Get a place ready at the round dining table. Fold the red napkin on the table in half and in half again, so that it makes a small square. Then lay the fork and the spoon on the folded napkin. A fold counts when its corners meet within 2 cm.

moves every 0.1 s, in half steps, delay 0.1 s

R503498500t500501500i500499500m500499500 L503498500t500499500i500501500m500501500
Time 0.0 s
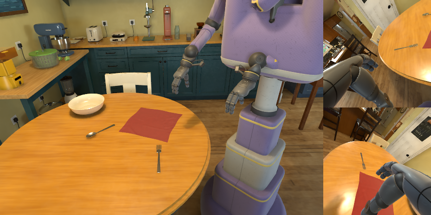C529 R519614506500600500428499430083t517489604i526592607m507592607e572543582 L572609441501600500572499569083t517511604i526408607m507408607e662564437

R497488484500504500500t500511501i500488500m500488500 L504486492500502500500t500489501i500512500m500512500
R490472462500510500500 L504468479500504500500
R479454437500516503500t500515501i500489500m500489500 L505450465500508500500t500485501i500511500m500511500
R473440416500522503500t500513500i500489500m500489500 L507438455500510500500t500487500i500511500m500511500
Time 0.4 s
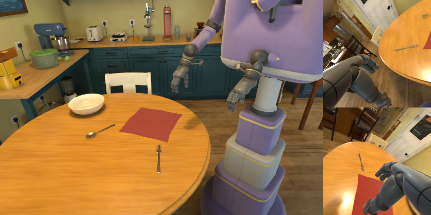C529 R516609499499600499424499435064t517500605i526580607m507580607e573548576 L573603437501600500574499567064t517499606i526420607m507420607e663564434

R467432403500524503500t500513500i500488500m500488500 L507426448500510500500t500487500i500512500m500512500
R465428400500526500500t500513500i500488500m500488500 L506418444500512500500t500487500i500512500m500512500e498494450
R465426397500528500500t500510500i500488500m500488500 L506416444500512500500t500494500i500512500m500512500e493492444
R465426397500528503500t500509499i500494499m500497499 L507416442500512500500t500491499i500506499m500503499
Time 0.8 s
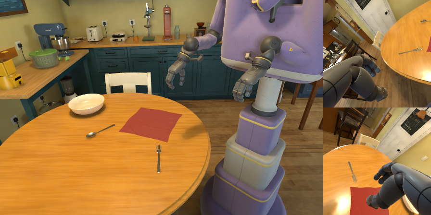C529 R508594478498600499413498451035t517516606i526566607m507566607e569560553 L573586425501600500580499561036t517485606i526434607m507434607e663563423

R466428399500526503500t500502500i500496500m500496500 L507416442500512500500t500498500i500504500m500504500e484484430
R467428400498526501500t500503500i500495499m500497500e435504383 L508414444500514500500t500498500i500502500m500502500e480476418
R466426399498526501500t501514496i500486496m500492498e412484396 L507414442500514500500t501493499i500508498m500505499e480474428
R465426400500526503500t500506499i500495499m500497499e406468398 L507416445500512500500t502480495i500516495m500509498e477476444
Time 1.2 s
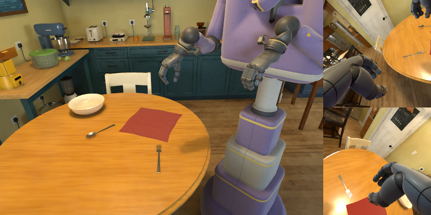C529 R501579455497600499405497470022t517522605i526560606m507560606e556561527 L575568412501600500585500552027t517481605i526438606m507438606e659559408

R465426400500526503500t500496501i500502501m500502501e405452397 L507416445500512500500t500495499i500504499m500502499
R466426401500526503500e412438396 L507418445500512500500t499506501i500496501m500496501
R467430409498526501500i500504501m500504501e434434397 L506424451500510500500
R470436416498524501500e463438398 L505434459500510500500
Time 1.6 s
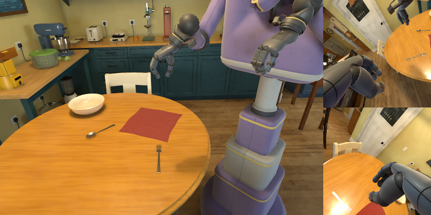C529 R493564434496600500401496489026t517519606i526561607m507561607e539549505 L575551401500600500589500545023t517478605i526440606m507440606e654553398

R477448434498518501500t500499500 L505448468500508500500
R485462453498512501500 L505460475500506500500
R491478474 L504476486
R498488491498502501500
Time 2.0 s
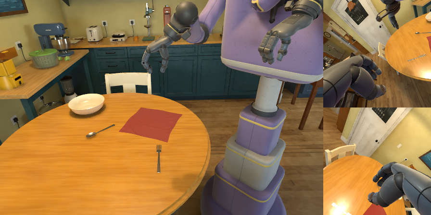C529 R489556422495600500400495499028t517518606i526562607m507562607e537541491 L576542395500600500592500540027t517481605i526439606m507439606e651549393

hold
R501498504500500500500 L501498504
hold
hold
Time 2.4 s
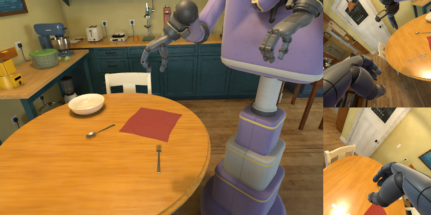C529 R489556422495600500400495500028t517518606i526562607m507562607e537540491 L576542395501600500591499540027t517481605i526439606m507439606e651549393

hold
hold
R504496505 L503496503
hold
L503496503
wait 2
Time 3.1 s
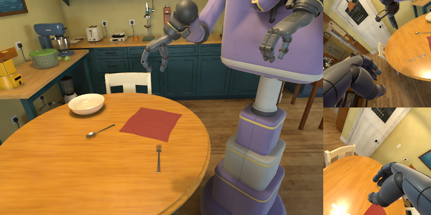C529 R489556423495600500400495500028t517518606i526562607m507562607e537541491 L576542395500600500591499540027t517481605i526439606m507439606e650549393

hold
R501500502 L501500502
R501508502e503510495 L501508502e499510498
R503516503e508520494 L503516503e499518498
R503522503e508528494 L503522503e499524498
R501524502e506530492 L501524502e499530498
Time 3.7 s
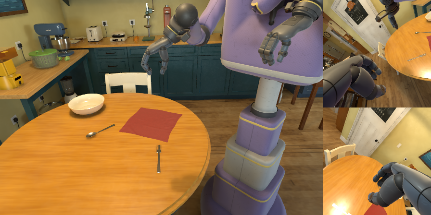C529 R489560423495600500400495500028t517518606i526562607m507562607e538545491 L576546395500600500591500540027t517481605i526439606m507439606e651552393

R501532502e506538492 L501532502e499536498
R501538502e506542492 L501538502e500540500
R501544502e506544495 L501544502e503544500
R501550502e507546496 L501550502e507546502
